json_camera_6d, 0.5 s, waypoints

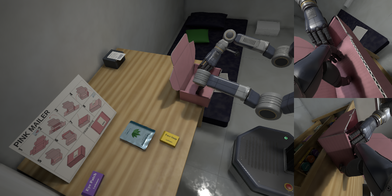R 359 -173 1144, -40 48 78, -41 66 -62, 19, tips 14 43 123, 20 79 125, 4 76 124, -13 73 121, -28 75 109. L 309 -57 1071, -5 55 83, -46 73 -51, 57, tips 14 -11 124, 21 -83 125, 4 -84 125, -13 -85 121, -27 -87 110. Base. Camera 1613, -14 -64 -76
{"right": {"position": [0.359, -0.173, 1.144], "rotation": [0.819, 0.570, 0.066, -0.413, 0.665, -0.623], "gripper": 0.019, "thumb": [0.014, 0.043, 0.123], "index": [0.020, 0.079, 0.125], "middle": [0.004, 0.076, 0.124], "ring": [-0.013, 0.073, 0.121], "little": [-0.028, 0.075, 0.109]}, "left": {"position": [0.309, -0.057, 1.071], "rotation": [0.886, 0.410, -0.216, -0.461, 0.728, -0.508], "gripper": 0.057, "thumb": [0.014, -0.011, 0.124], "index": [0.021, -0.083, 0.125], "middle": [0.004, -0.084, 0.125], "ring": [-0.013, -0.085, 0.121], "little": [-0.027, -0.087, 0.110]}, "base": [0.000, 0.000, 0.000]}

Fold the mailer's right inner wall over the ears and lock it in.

{"right": {"position": [0.360, -0.170, 1.151], "rotation": [0.825, 0.563, 0.057, -0.415, 0.670, -0.615], "gripper": 0.003, "thumb": [0.021, 0.075, 0.105], "index": [0.020, 0.058, 0.122], "middle": [0.004, 0.064, 0.122], "ring": [-0.012, 0.069, 0.120], "little": [-0.027, 0.074, 0.109]}, "left": {"position": [0.311, -0.045, 1.080], "rotation": [0.885, 0.406, -0.228, -0.463, 0.715, -0.523], "gripper": 0.058, "thumb": [0.015, -0.010, 0.124], "index": [0.021, -0.083, 0.125], "middle": [0.004, -0.084, 0.125], "ring": [-0.013, -0.085, 0.121], "little": [-0.027, -0.087, 0.110]}, "base": [0.000, 0.000, 0.000]}
